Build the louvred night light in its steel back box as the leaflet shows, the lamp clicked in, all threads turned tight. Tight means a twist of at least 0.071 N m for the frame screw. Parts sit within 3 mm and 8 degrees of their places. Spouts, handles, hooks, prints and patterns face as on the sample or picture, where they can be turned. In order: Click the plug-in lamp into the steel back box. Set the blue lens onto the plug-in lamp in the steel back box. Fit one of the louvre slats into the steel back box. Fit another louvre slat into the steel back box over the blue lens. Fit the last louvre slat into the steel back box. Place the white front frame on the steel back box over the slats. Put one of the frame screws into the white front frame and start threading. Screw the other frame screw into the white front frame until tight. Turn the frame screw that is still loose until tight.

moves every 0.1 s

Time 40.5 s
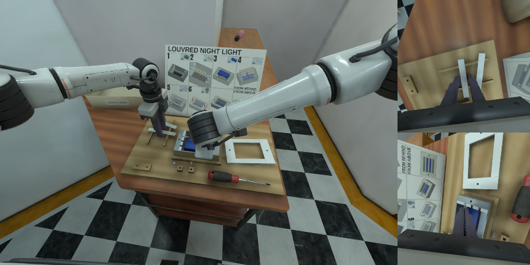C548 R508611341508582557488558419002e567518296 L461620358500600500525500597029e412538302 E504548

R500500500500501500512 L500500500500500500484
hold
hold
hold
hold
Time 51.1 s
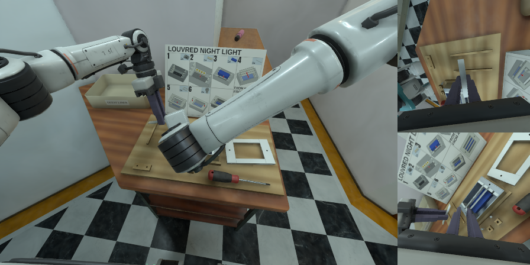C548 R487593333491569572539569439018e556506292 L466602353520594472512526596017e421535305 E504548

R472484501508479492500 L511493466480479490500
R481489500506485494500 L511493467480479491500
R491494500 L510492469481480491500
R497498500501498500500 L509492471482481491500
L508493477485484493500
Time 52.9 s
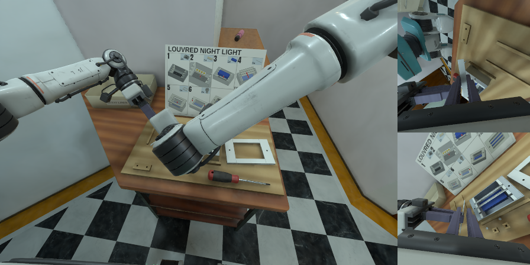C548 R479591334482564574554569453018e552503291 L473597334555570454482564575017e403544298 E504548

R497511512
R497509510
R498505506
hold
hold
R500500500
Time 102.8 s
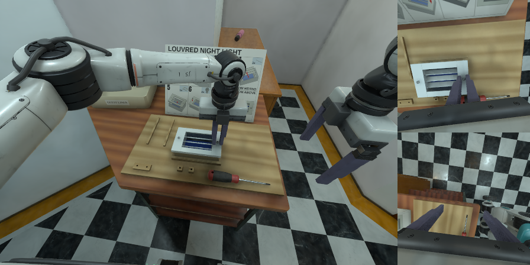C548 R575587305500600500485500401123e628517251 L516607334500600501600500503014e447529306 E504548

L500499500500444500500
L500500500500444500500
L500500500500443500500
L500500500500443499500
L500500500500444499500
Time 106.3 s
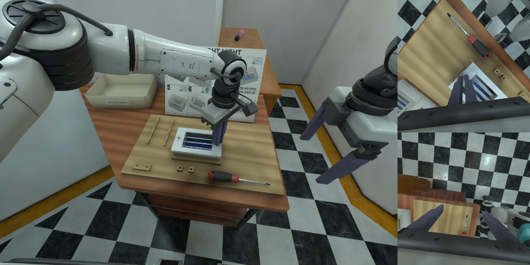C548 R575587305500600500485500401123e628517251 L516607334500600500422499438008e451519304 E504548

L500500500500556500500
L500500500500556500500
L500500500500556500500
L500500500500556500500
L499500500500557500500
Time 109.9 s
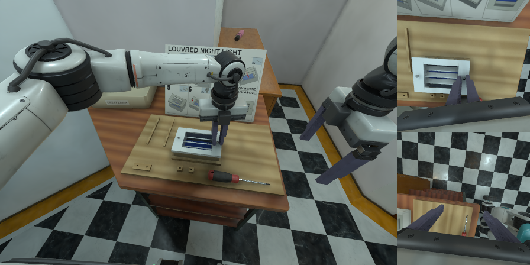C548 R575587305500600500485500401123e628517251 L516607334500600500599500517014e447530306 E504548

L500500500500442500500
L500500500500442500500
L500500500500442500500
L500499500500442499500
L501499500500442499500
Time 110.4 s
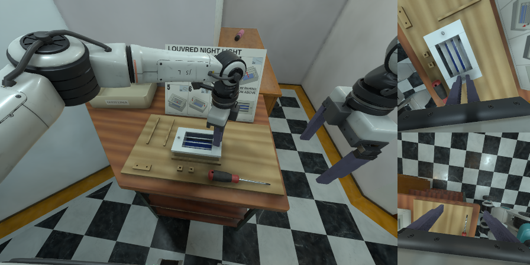C548 R575587305500600500485500401123e628517251 L516607334500600500530500596014e447527306 E504548

L500500500500442500500
L500501500500441500500
L500500500500441500500
L500500500500442500500e503493499
L500500500500442500500
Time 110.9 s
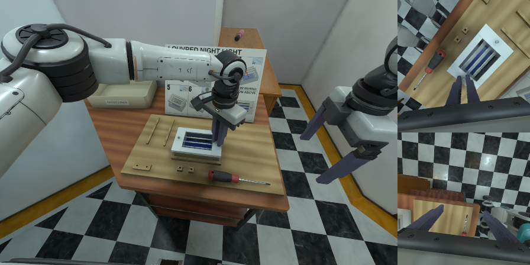C548 R575587305500600500485500401123e628517251 L516607334500600500428499569014e448525305 E504548

L500500500500442500500
L500500500500442500500
L500500500500442500500
L500500500500442500500e503492498
L500500500500442500500
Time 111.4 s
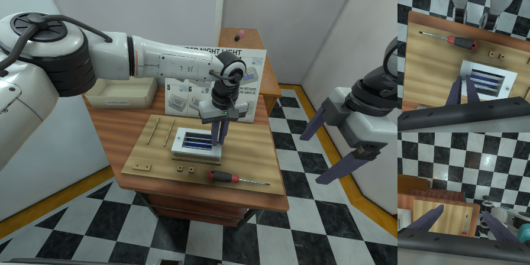C548 R575588305500600500485500401123e628517251 L516608334500600500406500466014e450521305 E504548

L500500500500442500500
L500500500500442500500
L500500500500445500500
L500499500500459500500
L500500500500475500500
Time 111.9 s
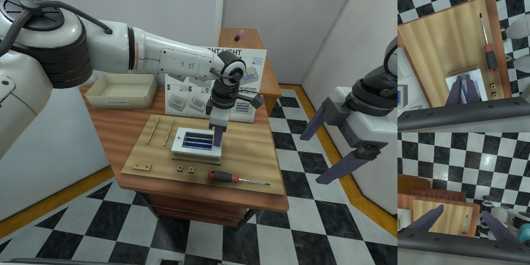C548 R575588305500600500485500401123e628517251 L516607334500600500477500403014e451517304 E504548

L500500500500489500500
hold
hold
L500500500500500500486
L500500500500502500500
L500500500500508500500
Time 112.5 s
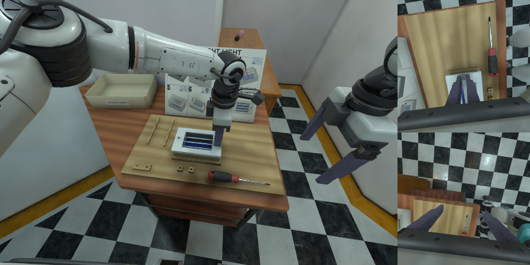C548 R575588305500600500485500401123e628517251 L516607334500600500486500401008e451517304 E504548

L500500500500517500500
L500500500500534500500
L500500500500550500500
L500500500500557500500
L500500500500558500500e498504501
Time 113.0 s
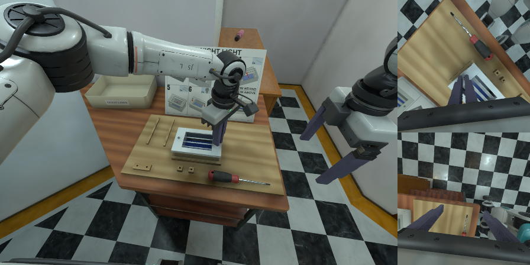C548 R575588305500600500485500401123e628517251 L516607334500600500424500434008e450520304 E504548

L500500500500558500500
L500500500500558500500
L500500500500559500500
L500500500500559500500
L499500500500558500500
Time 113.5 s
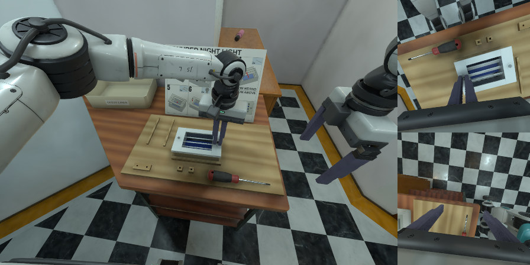C548 R575587305500600500485500401123e628517251 L516607334500600500408500539008e449523305 E504548

L499500500500558500500
L500500500500558500500
L500500500500558500500
L500500500500558500500
L499500500500558500500
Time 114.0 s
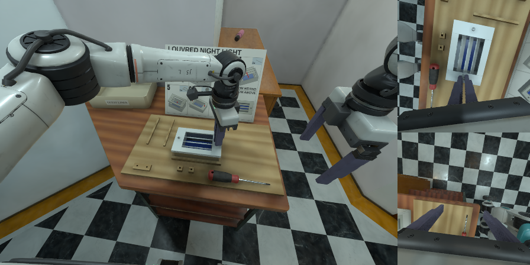C548 R575587305500600500485500401123e628517251 L516607334500600500493500600008e448527306 E504548

L499500500501558500500
L500500500500558500500e499502500
L500500500500559500500
L500500500500559500500
L500500500500558500500
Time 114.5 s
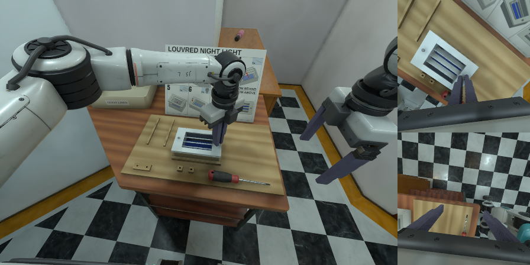C548 R575588305500600500485500401123e628517251 L516608334500600500586500551008e447529306 E504548

L500500500500558500500
L500500500500558500500
L500500500500558500500
L500500500500558500500
L500500500500556499500
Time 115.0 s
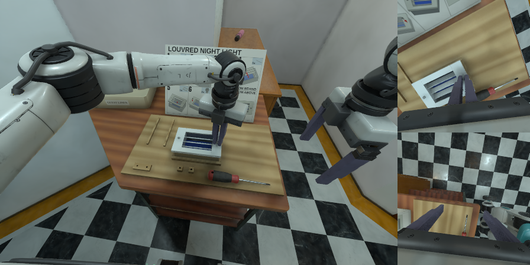C548 R575588305500600500485500401123e628517251 L516608334500600500584500446008e447531306 E504548

L500500500500541499500
L500500500500524500500
L500500500500511500500
L500500500500504500500
hold
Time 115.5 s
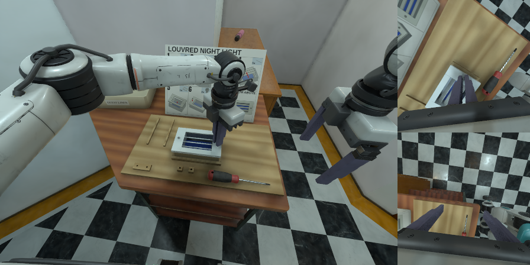C548 R575588305500600500485500401123e628517251 L516608334500600500553500415008e447532306 E504548

hold
L500500500500499500510
L500500500500497500506
L500500500500492500500
L500500500500483500500e501496500
L500500500500466500500
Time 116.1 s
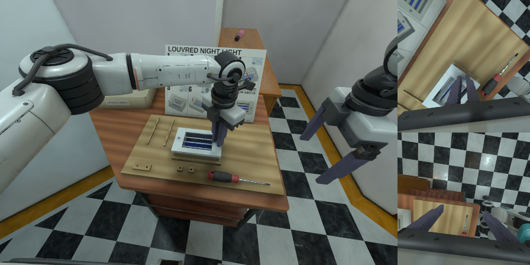C548 R575588305500600500485500401123e628518251 L516608334500600500565499424014e447532306 E504548

L500500500500450500500
L499500500500443500500
L500500500500442500500
L500500500500442500500
L500500500500442500500
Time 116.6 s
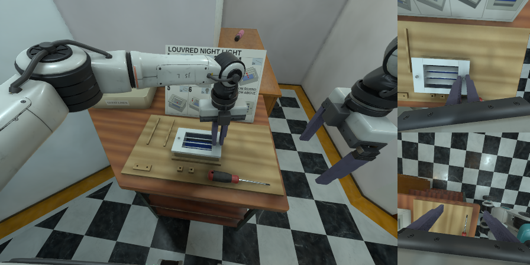C548 R575588305500600500485500401123e628518251 L516608334500600500599500516014e447530306 E504548

L500500500500442500500e502493499
L500500499500442500500
L500500499500441500500
L500500500500441499500
L501500501500442499500
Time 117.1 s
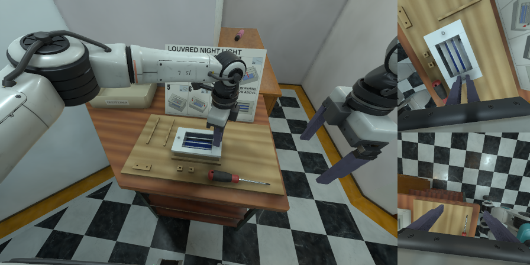C548 R575587305500600500485500401123e628517251 L516607334500600501529499596014e447527306 E504548

L500500500500442500500
L500500500500442500500
L500500500500442500500
L500500500500442500500e504493499
L500500500500442500500
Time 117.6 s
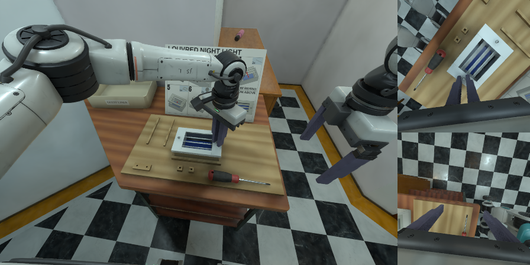C548 R575587305500600500485500401123e628517251 L516607334499600500428499569014e449525305 E504548

L500500500500441500500
L500500500500441500500
L500500500500442500500
L500500500500442500500
L500500500500442500500
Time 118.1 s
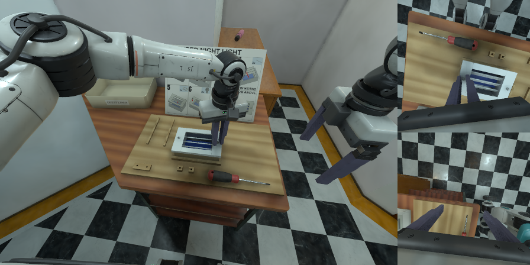C548 R575587305500600500485500401123e628517251 L516607334500600500406500466014e450522305 E504548

L500500500500442500500e503489497
L500500500500442500500
L500500500500444500500
L500499500500459500500
L500499500500476500500
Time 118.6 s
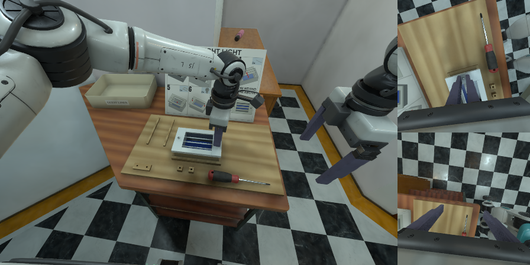C548 R575588305500600500485500401123e628517251 L516607334500600500477500403014e451517303 E504548

L500500500500489500500
hold
hold
L500500500500500500486
L500500500499502500500
L500500500499508500500
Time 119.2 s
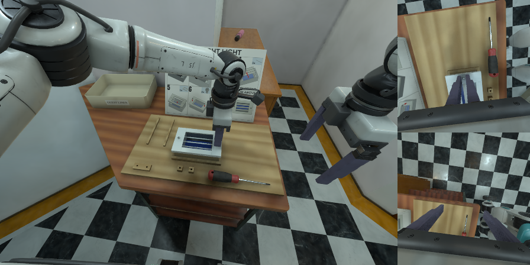C548 R575588305500600500485500401123e628517251 L516607334500600500486500401014e452517303 E504548

L500500500500517500500
L500500500501534500500
L500500500500550500500
L500500500500557500500
L500500500500558500500
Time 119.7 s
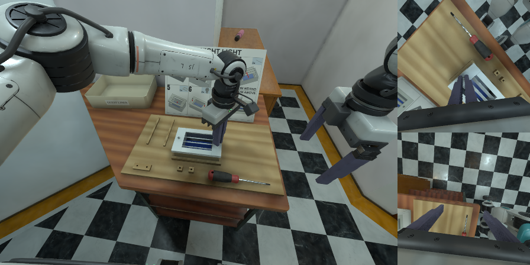C548 R575588305500600500485500401123e628517251 L516607334500600500425499434008e450520304 E504548

L500500500500558500500
L500500500500558500500
L500500500500559500500
L500500500500559500500
L500500500500558499500
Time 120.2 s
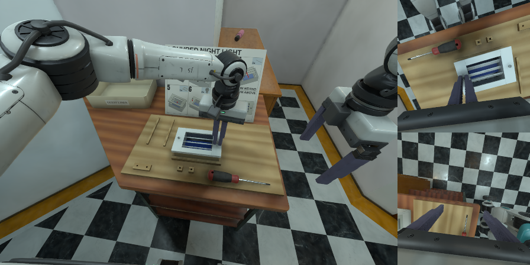C548 R575588305500600500485500401123e628517251 L516607334499600500408499538008e449524305 E504548

L500500500500558500500
L500500500500558500500
L500500500500558500500
L500500500500558500500e498502500
L499500500500558500500
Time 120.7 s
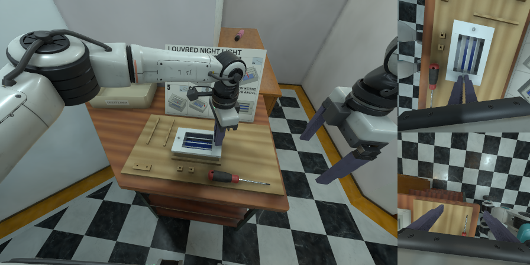C548 R575587305500600500485500401123e628517251 L516607334500600500492500600008e448527306 E504548

L499500500500558500500
L499500500500558500500
L500500500500558500500
L500500500500559500500
L500500500500559500500
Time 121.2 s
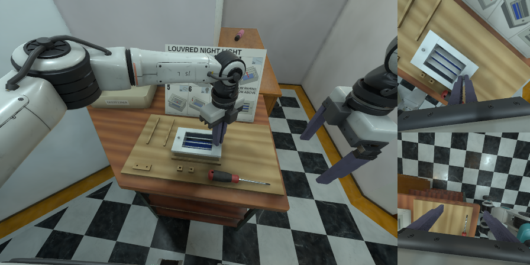C548 R575587305500600500485500401123e628517251 L516607334500600500586500551008e447529306 E504548

L500500500500558500500
L500500500500558500500
L500500500500558500500e500501500
L500500500500558500500
L500500500500555500500
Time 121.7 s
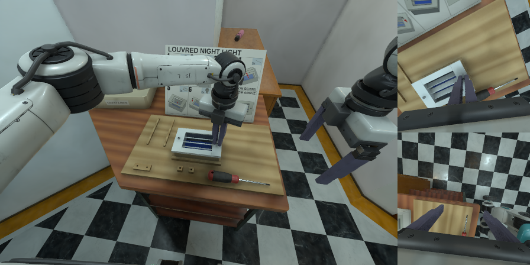C548 R575588305500600500485500401123e628518251 L516608334500600500584500446008e447531306 E504548

L500500500500541500500
L500500500500525500500
L500500500500512500500
hold
hold
